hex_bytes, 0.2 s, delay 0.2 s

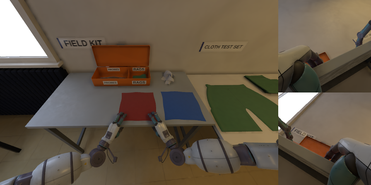R 94 658 362, -38 49 79, -22 -87 44, 89, tips 21 3 153, 30 113 155, 6 113 154. L -118 664 361, 37 47 80, -19 88 -43, 92, tips 21 -3 153, 30 -115 154, 6 -116 154. Base. Head 0 45. Camera 1448, 0 71 71, 100 0 0

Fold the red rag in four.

8257D77C28008008003EC8008008008008008008008008008218277C07FD8027F557B8008008007FB80E80280080C806800800800800800
